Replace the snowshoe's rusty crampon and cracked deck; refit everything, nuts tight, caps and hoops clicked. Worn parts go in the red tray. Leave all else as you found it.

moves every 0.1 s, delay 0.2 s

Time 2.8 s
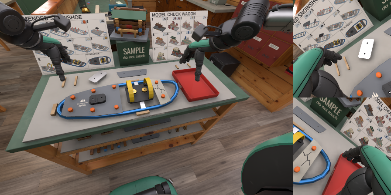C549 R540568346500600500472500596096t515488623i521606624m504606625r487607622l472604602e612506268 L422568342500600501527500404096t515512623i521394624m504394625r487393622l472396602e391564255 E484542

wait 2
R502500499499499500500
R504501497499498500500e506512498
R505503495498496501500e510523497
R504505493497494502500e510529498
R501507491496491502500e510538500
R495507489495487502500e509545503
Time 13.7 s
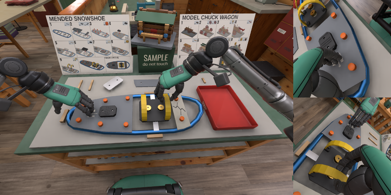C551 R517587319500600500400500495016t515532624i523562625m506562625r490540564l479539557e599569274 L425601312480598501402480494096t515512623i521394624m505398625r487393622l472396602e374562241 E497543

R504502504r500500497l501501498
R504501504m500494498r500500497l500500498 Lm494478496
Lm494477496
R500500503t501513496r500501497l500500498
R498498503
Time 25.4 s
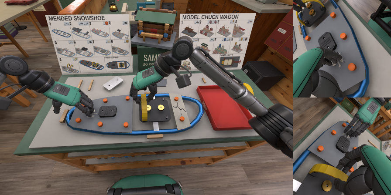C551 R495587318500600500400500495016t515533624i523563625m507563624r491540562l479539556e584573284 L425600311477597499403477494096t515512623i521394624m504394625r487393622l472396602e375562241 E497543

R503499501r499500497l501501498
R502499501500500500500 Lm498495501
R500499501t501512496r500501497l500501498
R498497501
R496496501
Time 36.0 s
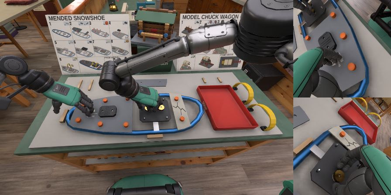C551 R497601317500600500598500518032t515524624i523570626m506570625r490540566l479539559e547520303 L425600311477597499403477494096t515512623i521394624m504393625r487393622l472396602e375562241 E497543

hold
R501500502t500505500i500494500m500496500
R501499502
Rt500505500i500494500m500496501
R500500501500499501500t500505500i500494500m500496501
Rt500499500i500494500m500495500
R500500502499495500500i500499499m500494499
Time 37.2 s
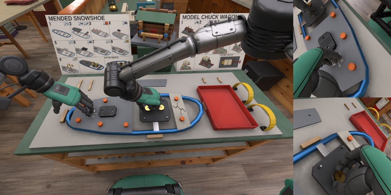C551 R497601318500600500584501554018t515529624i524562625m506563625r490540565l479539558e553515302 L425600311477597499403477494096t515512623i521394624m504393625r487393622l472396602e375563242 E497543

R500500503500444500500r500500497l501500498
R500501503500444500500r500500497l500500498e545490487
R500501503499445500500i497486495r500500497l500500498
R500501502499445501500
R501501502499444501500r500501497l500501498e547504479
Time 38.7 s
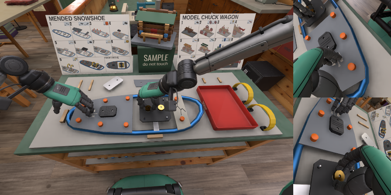C551 R497601317500600500404500529017t517529625i524561626m506561625r490542556l478541551e584503289 L425600311477597499403477494096t515512623i521394624m503393625r487393622l472396602e375563242 E497543

R499501502499465500500e520566506
R499501502498457500500e505562509
R499501502498451500500
R499501501499446500500t499528489i497485494m500490495 Lm499494500
R498501501499444500500e460515522
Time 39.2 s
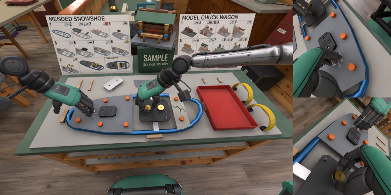C551 R497601318500600501404500473017t517530624i524562626m506562625r490543556l478541551e590531293 L425600311477597499403477494096t515512623i521394624m504394626r487393622l472396602e374562242 E497543

R498501501498443500500
R498500501498443500500e450504519
R498500501499444500500
R498500501500444499500e451493511
R498500501500443499500
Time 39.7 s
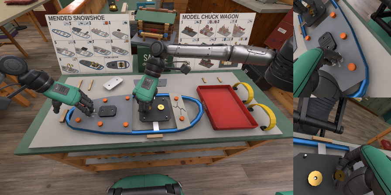C551 R498600318499600500470500405017t516530624i524562626m506562625r490543556l478541551e569535302 L425600311477597499403477494096t515512623i521394624m504394626r487393622l472396602e374562241 E497543

R498500501500443499500e458491505 Lm498494499
R498500501499444499500
R499500501500444499500e473490501
R499500500500450499500
R499499500500470499500
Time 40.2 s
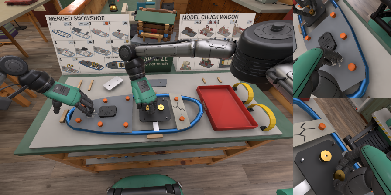C551 R498601318499600500564501423017t516530624i525562626m506563625r490543556l478541551e551531305 L425600311477597499403477494096t515512623i521394624m504393625r487393622l472396602e375562241 E497543

hold
Lm499495501
R499500500500500499500
hold
Rt500518494i498490497m500492497
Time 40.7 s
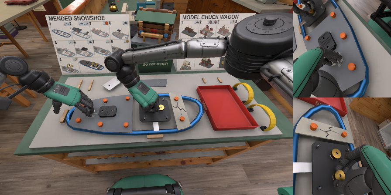C551 R498601318499600500587501451017t515530624i524562626m506563625r490543556l478541551e549530304 L425600311477597499403477494096t515512623i521394624m504393625r487393622l472396602e375562241 E497543

Rt500504499i499498499m500498499
R499500500500501500500t500499500i500501500m500501500
R499500501500502500500t500499500i500501500m500501500 Lm498495501
R499500501499508500500t499499500i500501500m500502500
R499500501500526500500t499498500i500502500m500502500e506504500
R499501501500544500500t499495500i499506500m500506500r500499502l500499501
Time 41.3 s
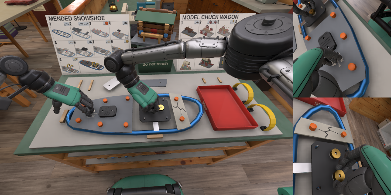C551 R497601318500600500586500449022t516528624i525564626m506565625r490543556l478541551e549530305 L425600311477597499403477494096t515512623i521394624m504394625r487393622l472396602e375562241 E497543

R500501502500553500500i499506499m500504500r500496504l500498505e521508500
R501501502500556500500t500497500i499503499r500499505
R500500502500557500500r500499503e535504497
R500500501500557501500r500501504
R500501501500556501500l501500502e547500490
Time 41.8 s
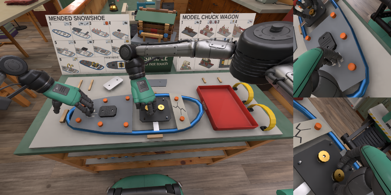C551 R497601318500600500522500402032t515523624i524570625m506570625r490541560l478539555e560534304 L425600311477597499403477494096t515512623i521394624m504394625r487393622l472396602e375562241 E497543

R501501501500556501500t500501500r499501503
R501500502500557501500r500500502e547495484
R501500502500557501500l500500502
R500500502500557501500r500499501e542487478
R500501501500554501500r500499501l500500502
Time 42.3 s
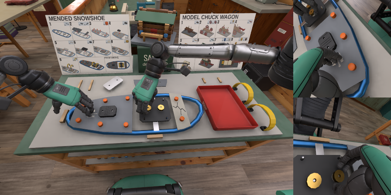C551 R497601318501600500430501429031t515524624i524570625m506570625r490542564l479539557e583532297 L425600311477597499403477494096t515512623i521394624m504394626r487393622l472396602e375562241 E497543

R500500501500547501500r500499501e523475483
R500500501500541501500e510465488
R500499502501537500500r500500501 Lm499494500
R500499501501533500500e495465494
R500501499500530500500e499484496
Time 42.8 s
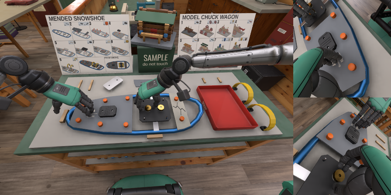C551 R497601318500600500400500506031t515524624i524570625m506570625r490540566l479539560e592518290 L425600311477597499403477494096t515512623i521394624m504394626r487393622l472396602e375562241 E497543

R499501499499528500500e507506498
R499501500499530500500e511526500 Le501501502
R499501501500539499500e510539503
R500501502501548499500 Lm498495500
R499500503501554500500
